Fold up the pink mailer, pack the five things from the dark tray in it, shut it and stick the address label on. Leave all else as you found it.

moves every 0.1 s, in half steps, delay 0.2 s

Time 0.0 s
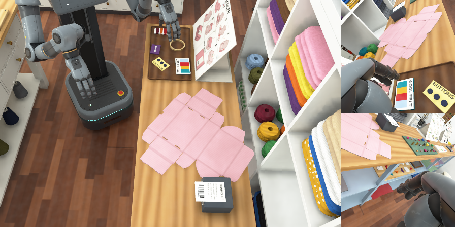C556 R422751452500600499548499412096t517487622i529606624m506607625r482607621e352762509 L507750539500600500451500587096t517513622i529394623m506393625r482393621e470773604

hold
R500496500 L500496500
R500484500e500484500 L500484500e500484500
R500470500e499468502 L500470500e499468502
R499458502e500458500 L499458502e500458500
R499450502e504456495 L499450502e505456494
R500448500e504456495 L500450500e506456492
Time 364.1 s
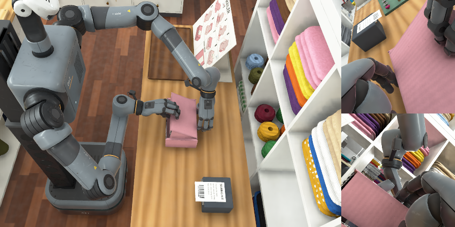C556 R516764426572569496569428496038t516519624i526574625m506574625r485574621e451748340 L545779426492599510489489599064t516494623i527413625m506413625r484413621e486695497

R483508505502500533500m500497499r500499499e496506505 Lt502500500
R487502503503500554500i500498500m500498500e500506510 Lt501499500
R490506502502500561500t500509499i500495500e501506514 Lt499500499
R493514502503500554500m500498500e503508518
R496522502502500542500t500498501i500499500r500500501e501508514
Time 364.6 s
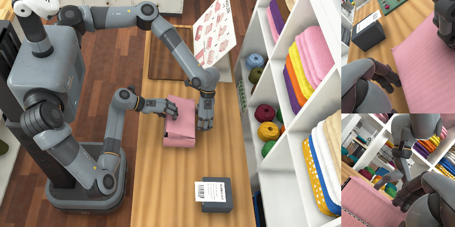C556 R511766426549587497587451495036t517522623i526574625m506575625r485573620e450749341 L545779426492599510490489599064t518494624i527413624m506413625r484413621e486695497

R496526502502500530500t500495501i500501500e500506510
R497524500502500517500
R498516499
R494498498m500497500
R490484500
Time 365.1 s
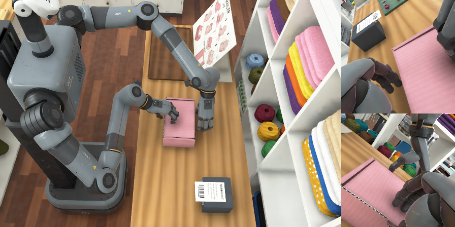C556 R510772427521598499598479494036t517521624i526573625m506574624r485573621e451751344 L545779426492599510489489599065t517494623i527413624m506413625r484413621e486695497

R490470500
R490466500m500501500
R494478501
R499492502
R500498500
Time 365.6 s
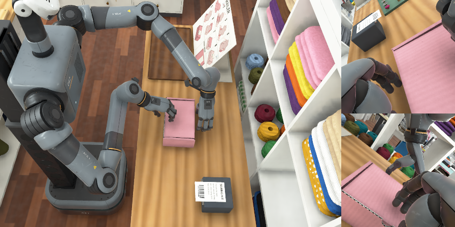C556 R507766427521598499598479494035t517521624i526573625m506572625r485573621e451751344 L545779426492599510489489599065t517494623i527413624m506413625r484413621e486695497

hold
R499496494 L500496500
R501480473499500492500 L508474499
R506466445498500483500i500499500e484478443 L517450501
R508474417500500477500e463468413 L514428509
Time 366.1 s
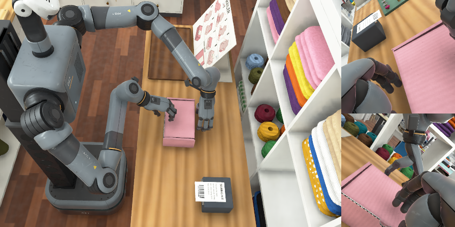C556 R507765426521598499598479494035t517521624i526573625m506573625r485573621e451751344 L545779426492599510489489599065t517494623i527413624m506413625r484413621e486695497

R508490401500500472500t500501500m500499500r500499500e438462395 L505416522t500497501i500503501m500503500r500502500
R508498395498500470500e422452396 L495422545497500497500t500495501i500504501m500501500r500503500
R509500397498498470500m500499500e416438401 L487436567492498494500t500488500i499507500m500503500r501506500
R511502398500498469500e416428413 L481462587492496491500t500497500i500504500m500504500r500504500e458466590
R511502398500500469500t500501500r500499500e420420427 L477482598490494490500t500497500i500505500m500508500r501507500e447476594
